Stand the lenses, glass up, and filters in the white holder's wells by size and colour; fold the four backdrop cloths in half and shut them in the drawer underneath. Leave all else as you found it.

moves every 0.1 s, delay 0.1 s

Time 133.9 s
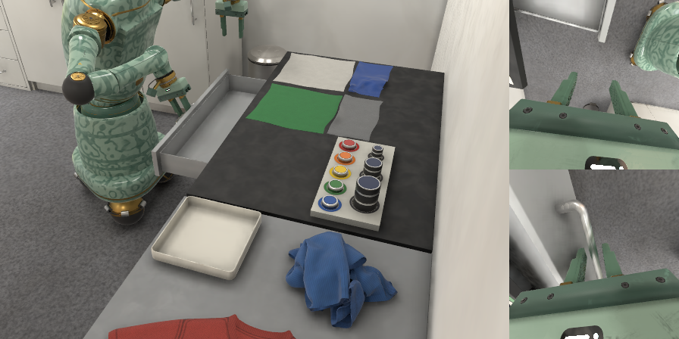C538 R442713605538592488412540527028e375661556 L479672682501600501405500531056e477638751

R494486502502500507503 L502500499500500500503
R494481503503500509500 L502500499
R496475505503500511507 L503501499
R499469507503500512500 L504501498
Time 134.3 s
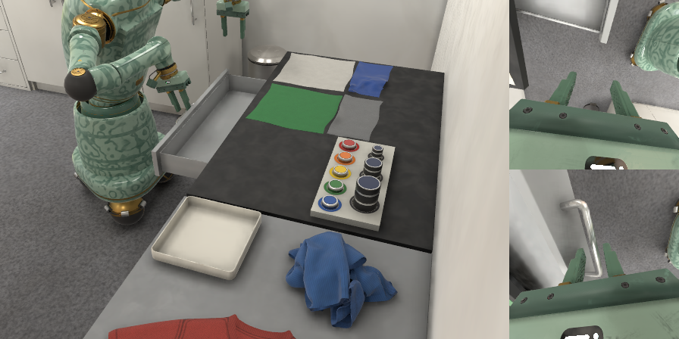C538 R440704607525596492408527529037e379657556 L480673681501600501405500531059e477639750

R502464510504500512507 L504501498
R504462511504501512500 L504501498
R507465513504500511504 L504501498
R516474517502500507500 L504501498
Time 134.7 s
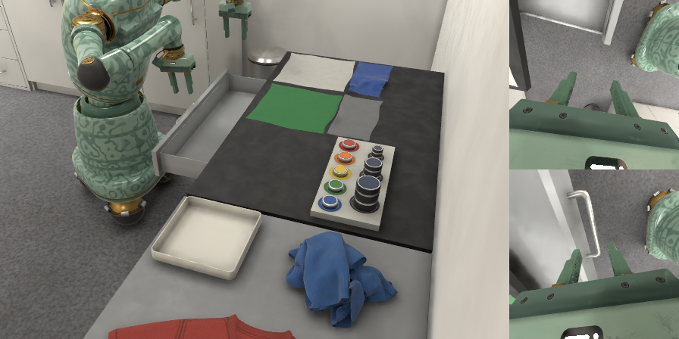C538 R441691611510599497405511530048e387651558 L482673681500600501405500531059e477639749

R525482520501500504504 L504501499499500500503
R530486523 L504501499
R531487523500500501505 L504501498
R531487523500500501500 L504501498
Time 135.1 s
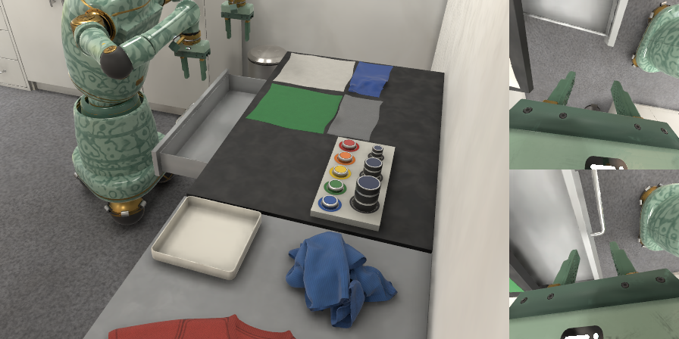C538 R453682621503600499405503530057e406644567 L484674680500600500405500531062e477641748

R531488523501500501503 L504501498
R530489521501500501500 L503501498
R527489519 L503501498500499500503
R523490517500500500500 L503500499
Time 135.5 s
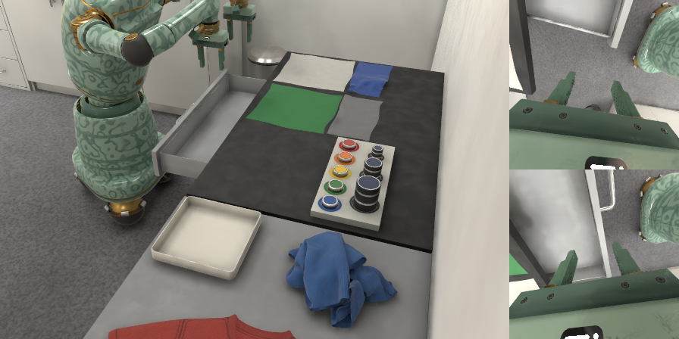C538 R466677631500600500405500530060e419639579 L486675679500600500405500531063e477641747

R518493514500500500504 L502500499
R514495510 L501500499
R510496507
R505497504 L500499500
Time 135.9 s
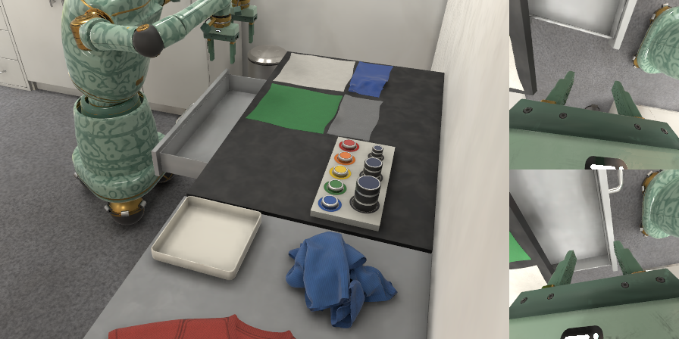C538 R472675635499600500405499530064e423637584 L487675678500600500405500530065e477642746

hold
hold
hold
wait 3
B502501500
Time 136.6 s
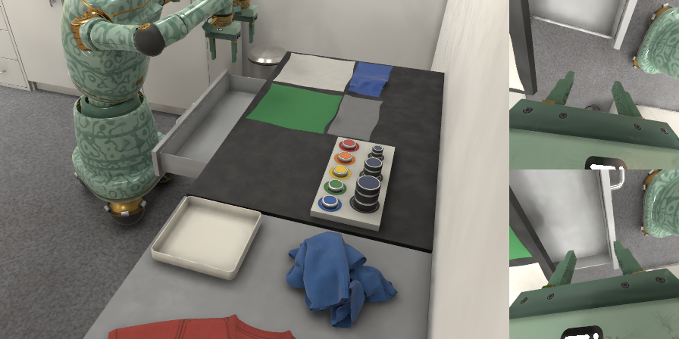C538 R473674636500600500404500530064e424637585 L487675678500600500405500530065e477642746

B504502500
B505502500
B505502500
B506503500
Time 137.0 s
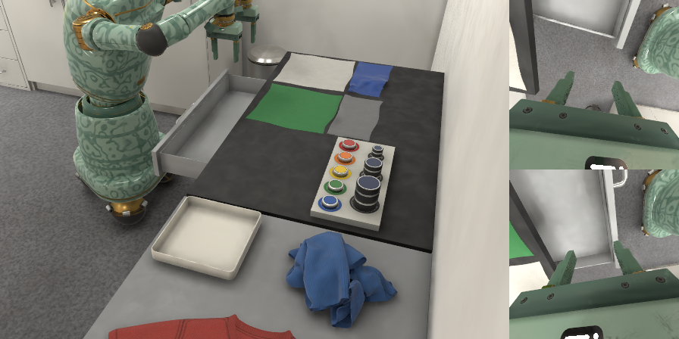C538 R475674636500600500404500530064e425637586 L489675678500600500405500530065e479642747

B508503500
B509504500
B510504500
B511504500
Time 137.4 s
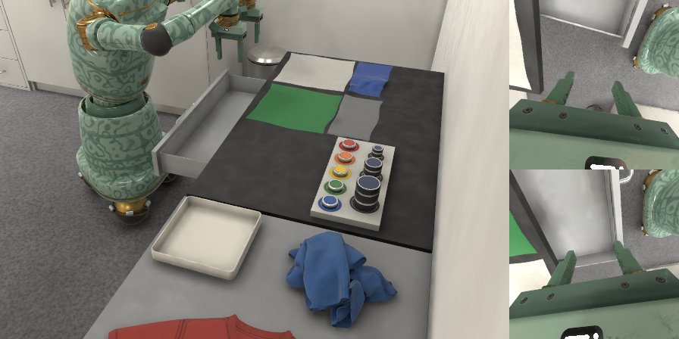C538 R479674636500600500405500530064e429637586 L493675679500600500405500530065e482642747

B511505500
B512506500
B513506500
B513505500
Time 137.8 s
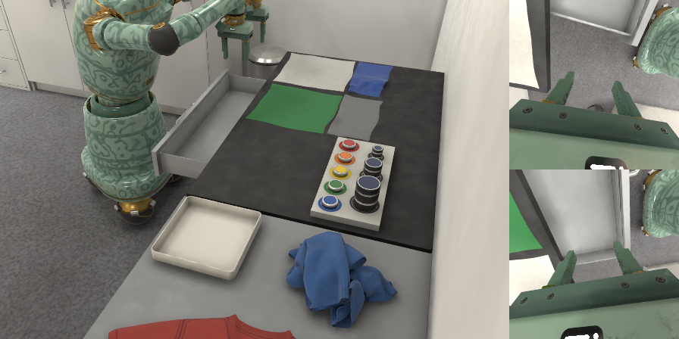C538 R485674637500600500404500530064e434637586 L499675679500600500405500530065e488642747

B514506500
B515506500
B515506500
B515507500
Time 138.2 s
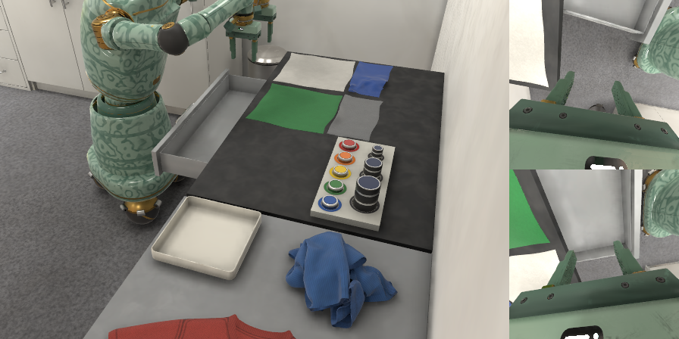C538 R492674638500600500404500530064e443637587 L506675680500600500405500530065e496642748

B515507499
B516507500
B516507500
B516506500
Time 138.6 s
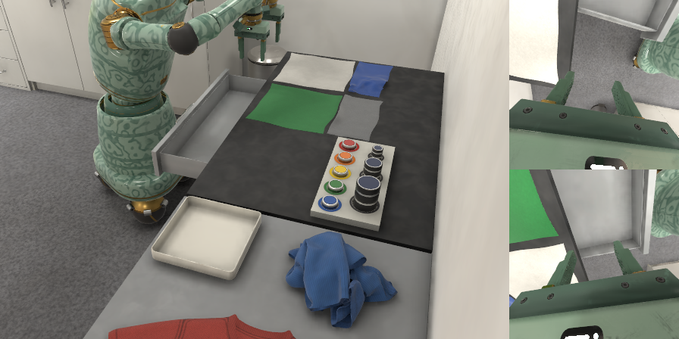C538 R500674638500600500405500530064e450637588 L514675681500600500405500530065e504642749

B515506500
B515507500
B515507500
B515506500
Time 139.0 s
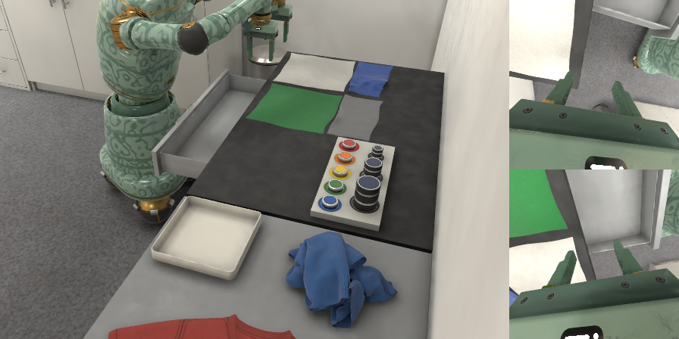C538 R506674639500600500405500530064e456637588 L520675681500600500405500530065e509642749

B514506500
B514506500
B513505500
B512505500
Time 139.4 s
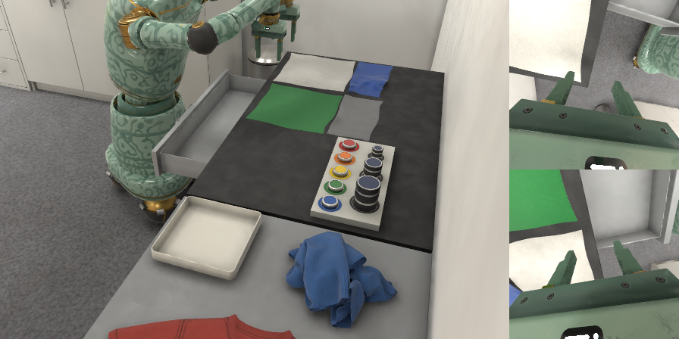C538 R514674640500600500405500530064e464637589 L528675682500600500405500530065e518642750

B511505499
B511505500
B510504500
B509503500
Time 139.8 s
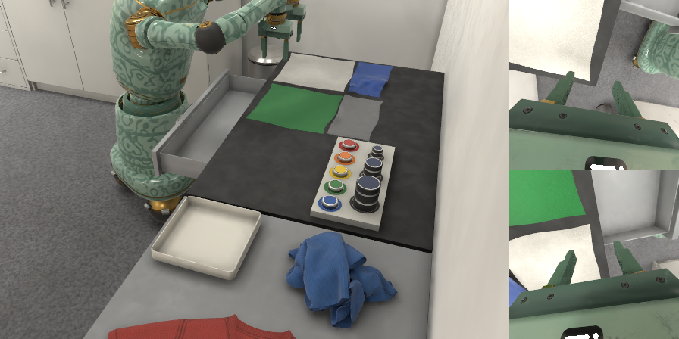C538 R519674640500600500405500530064e469637589 L533675682500600500405500530065e523642750

B508503500
B507503500
B506503500
B504502500
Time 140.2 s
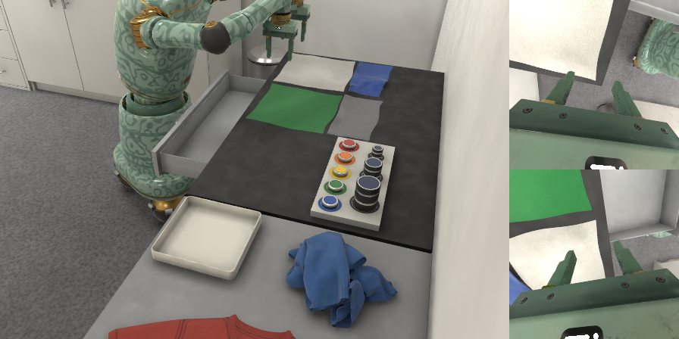C538 R522674640500600500405500530064e472637590 L536675682500600500405500530065e526642750

B503502500
B502501500
hold
hold
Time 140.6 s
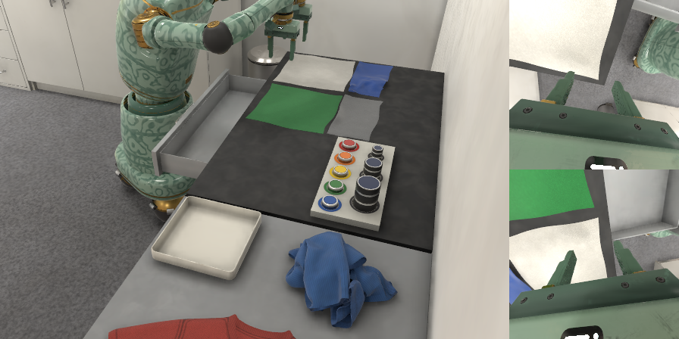C538 R523674640500600500405500530064e473637590 L537675683500600500405500530065e527642751

hold
hold
hold
R505501498 L505501498
R511502496 L511502496500500500497
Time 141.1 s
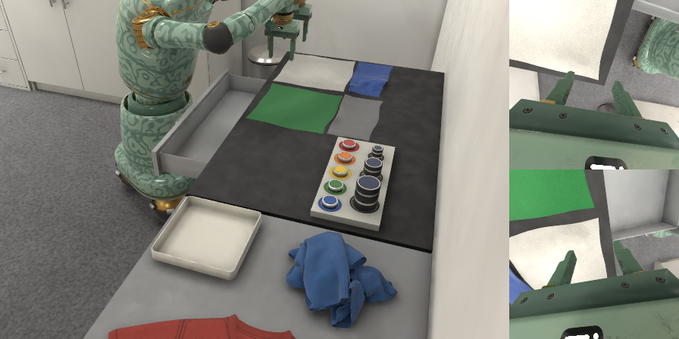C538 R524674640500600500405500530064e474637590 L538675682500600500405500530065e527642750

R518504493 L518504493
R523505491500501500497 L523505490
R527507490 L527507489
R530508489 L530508488
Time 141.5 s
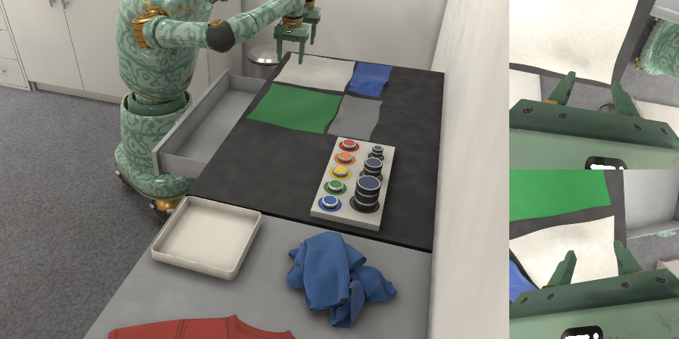C538 R534677636499600501405499531061e477637594 L548678678499600500405499530062e527644744

R530508488 L531508488500501499500
R529509489499500499500 L530509488
R523512491 L523513491499500499497
R516516494 L516516494499500499497
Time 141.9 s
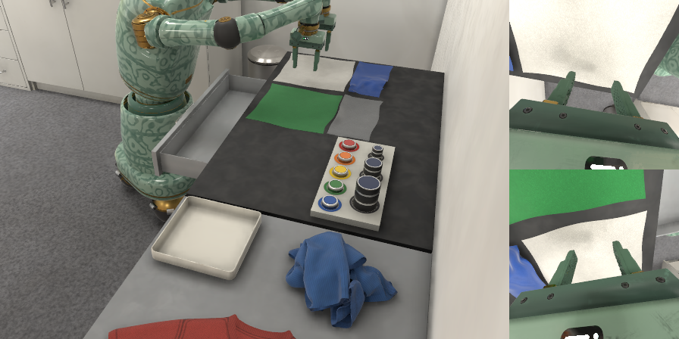C538 R546682632499600500405499531061e481638602 L560683674499600500405499531059e525648733

R508518497 L508518496e498517492
R502518499 L502518498
R500515501 L500515500
R499510501 L499510501500500499500
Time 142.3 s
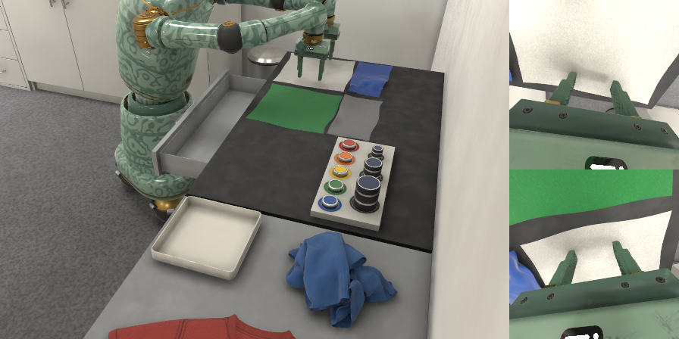C538 R549689631500600500405500531061e482642603 L563690673499600500405499531059e525653731

R499506501 L499506500
R499504500 L499504500
R499502500 L500502500
R499501500500501500497 L500502501
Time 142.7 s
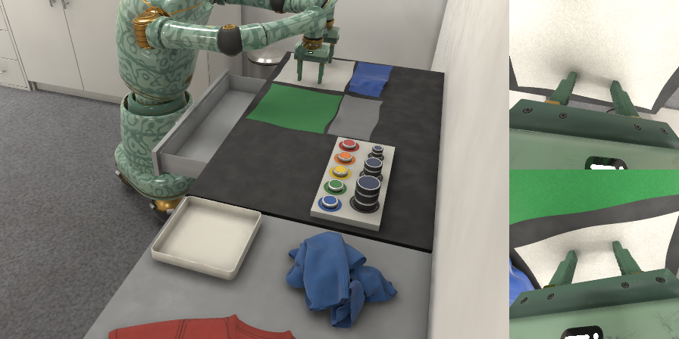C538 R549691631500600500405500531061e482644602 L563693673500600500405500531059e525656732

hold
hold
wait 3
R500502500500500500490 L500502501500500500490
R500502500500500500490 L500502501500500500490
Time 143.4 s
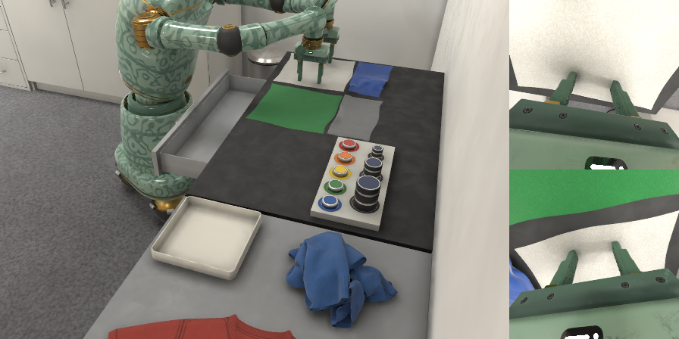C538 R549692631500600500405500532059e482644602 L563693673500600500405500531059e525656732

hold
R500502500500500500504 L500502500500500500504
R500502500500500500497 L500502500500500500497
hold
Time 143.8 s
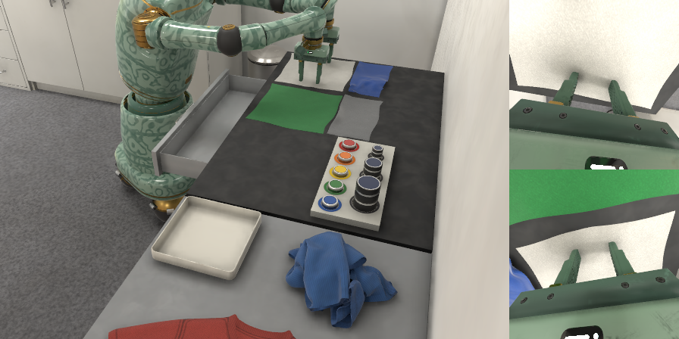C538 R549692631500600500405500531052e482644602 L563693673500600500405500531053e525656732

hold
hold
R500502500500500500491 L500502500500500500490
L500502500500500500490
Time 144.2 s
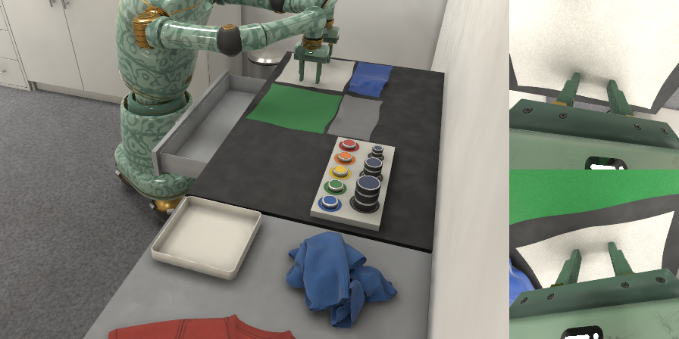C538 R549692631500600500405500531038e482644602 L563693673500600500405500531037e525656732

R500502500500500500503 L500502500500500500504
hold
R500502500499500500495 L500502500500500500490
R499502500499500500490 L500502500500500500490
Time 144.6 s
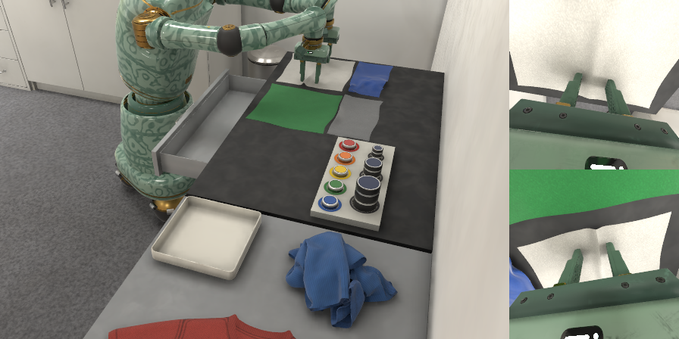C538 R549692631500600500405500531039e482644602 L563693673500600500405500531031e525656732

R499502500500500500495 L500502500500500500504
R500502499500500500504
hold
hold
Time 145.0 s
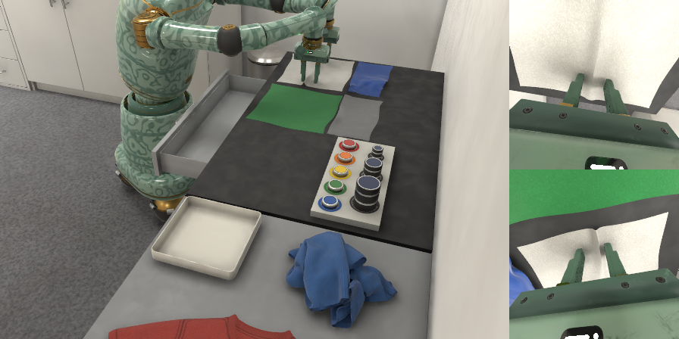C538 R549692631500600500405500531035e482644602 L563693673500600500405500531035e525656732

R499502500500500500491 L499502501500500500490
R499502500500500500490 L499502501500500500490
L499502500500500500495
R500502499500500500504 L500502500500500500504
hold
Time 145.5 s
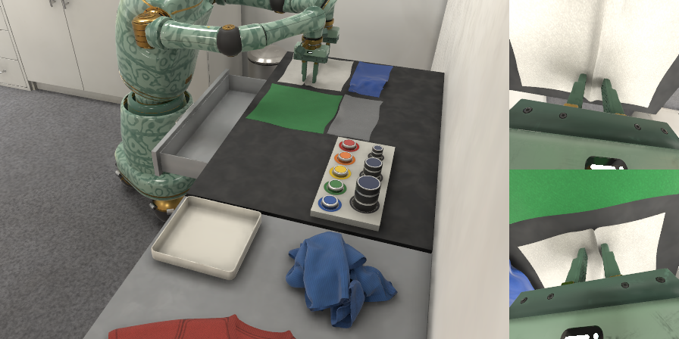C538 R548692631500600500405500531025e482644602 L563693673500600500405500531027e525656732

hold
R500502499499500501490 L500502500501500500490
L500502500501500500490
R500502500500500500504 L500502500500500500504
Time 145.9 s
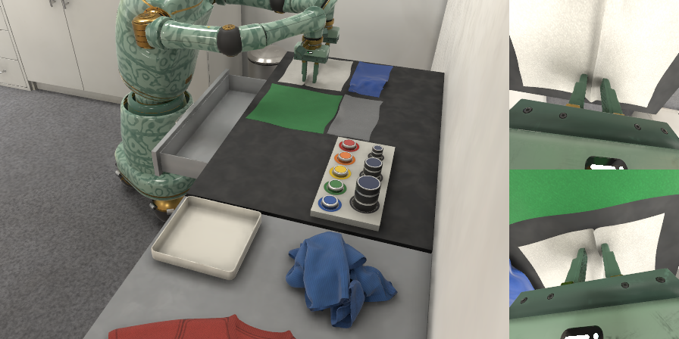C538 R549692631500600500405500531019e482644603 L563693673500600500405500532019e525656731

hold
hold
hold
R499502500500500500491 L499502500500500500490
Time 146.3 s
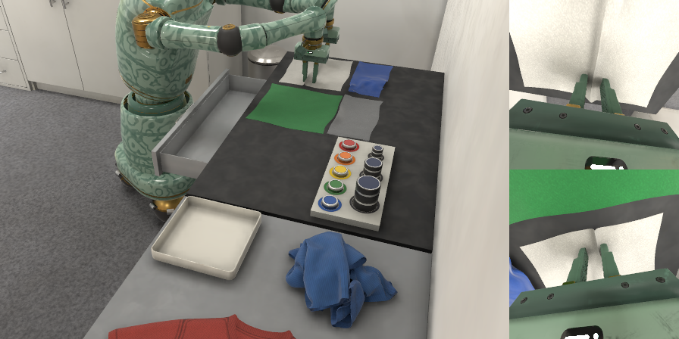C538 R549692631500600500405500531023e482644602 L563693673500600500405500532023e525656731

L499502500500500500490
hold
R500502499500501500503 L500502500500500500504
R500502499500501500496 L500502500500499500497
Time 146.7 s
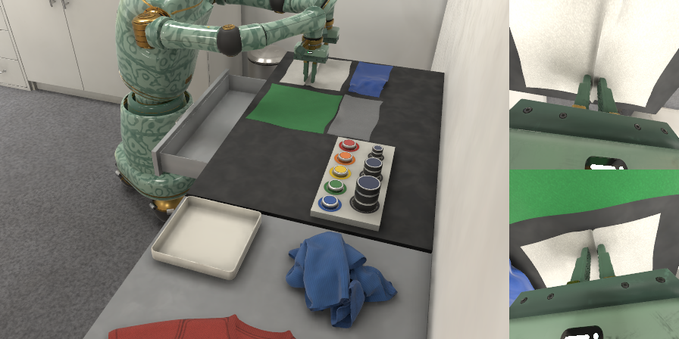C538 R549692631501600500405500531017e482644602 L563693673500600500405500532017e525656732

hold
L500502501500500500500
hold
hold
R500502499499500501494 L500502500500500500495
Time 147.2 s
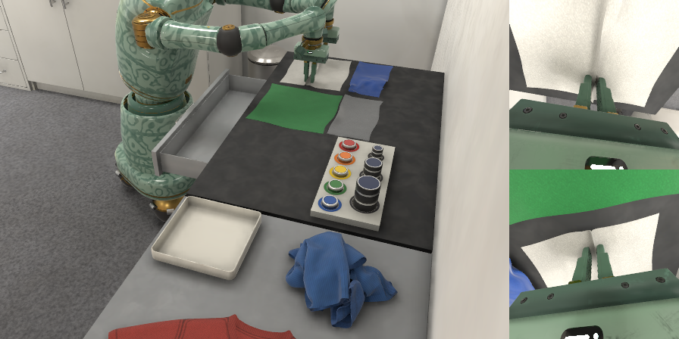C538 R548691631501600500405501531011e482644602 L562693673500600500405500531011e525656732

R500502499499500501494 L500502500500500500495
R500502500500500500500
L500502500500500500495
hold
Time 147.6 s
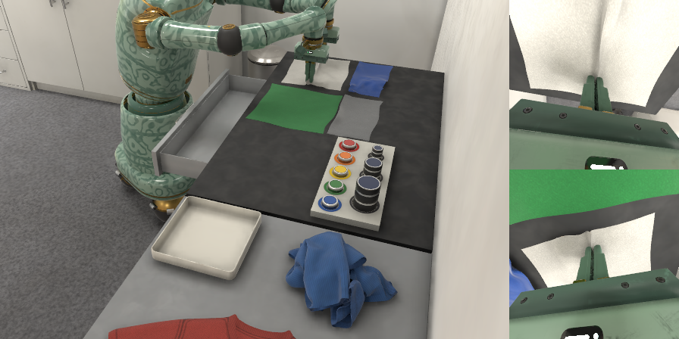C538 R548692631500600500405500531002e482644602 L563693673500600500405500531002e525656732

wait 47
R500499500
R500497499500500500511
R503497499
R505498498500500500512
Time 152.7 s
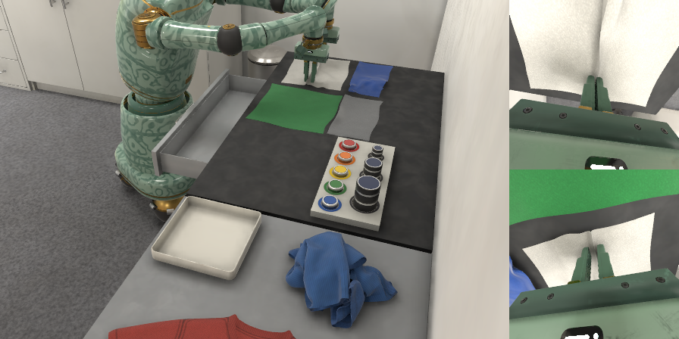C538 R549691631500600500405500531013e482643603 L563693673500600500405500531002e525656732

R506499498
R505500498
R503501499
R501503500
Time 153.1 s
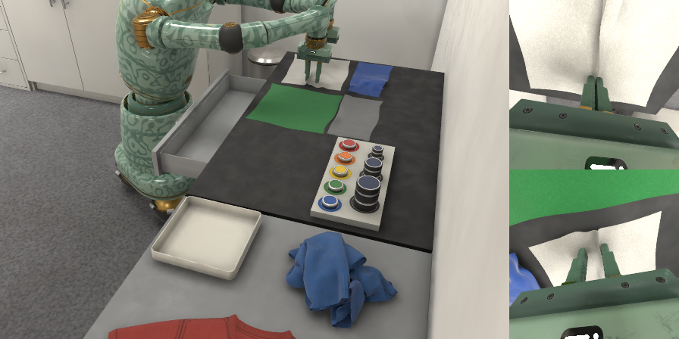C538 R551691630500600500405500531025e483643605 L563693673500600500405500531002e525656732

R500503500
R500502500
R500502500
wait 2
R499502500500500500494
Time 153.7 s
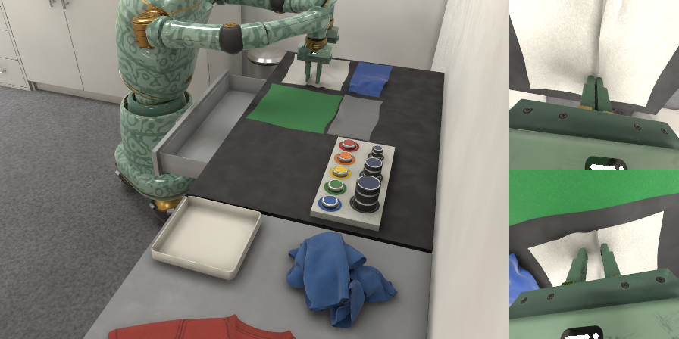C538 R551692630500600500405500531025e483643605 L563693673500600500405501531002e525656732

R498502501500500500490
R497502501
R497502501500500500495
R497502501
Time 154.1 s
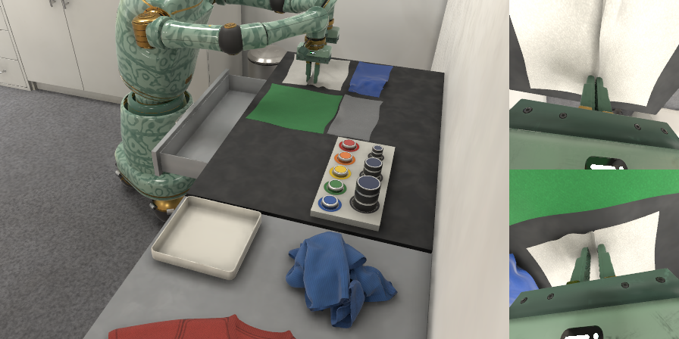C538 R550691631501600500405500531011e483644604 L563693673500600500405500531002e525656732

R497502500500500501497
R497502501
R497502501500500500495
R496502501
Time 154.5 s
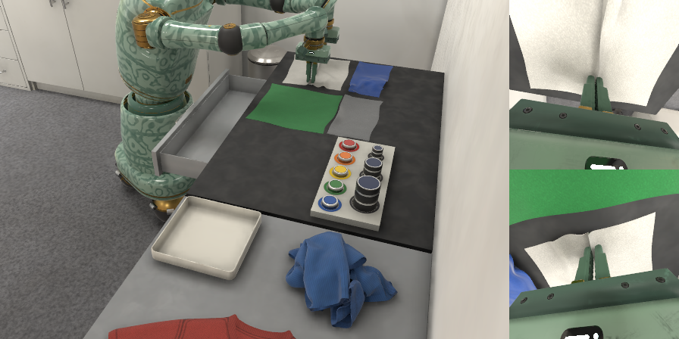C538 R549692631500600500405500531002e482644603 L563693673500600500405500531002e525656732

R497502501
hold
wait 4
R498499500
R499496500500500501516
